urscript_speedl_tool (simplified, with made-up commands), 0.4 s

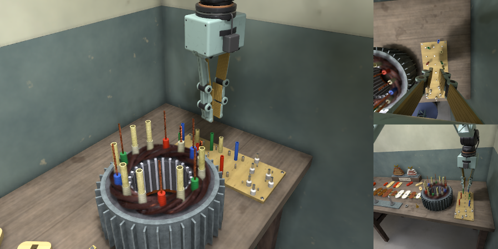R 62 403 731, 0 100 -1, 77 0 64, 21. Camera 565, -1 52 85, 100 1 0

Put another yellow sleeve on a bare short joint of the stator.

speedl(in_tool([-0.004, 0.075, 0.121, -0.01, -0.01, -0.47]), a=5)
rq_move(223)
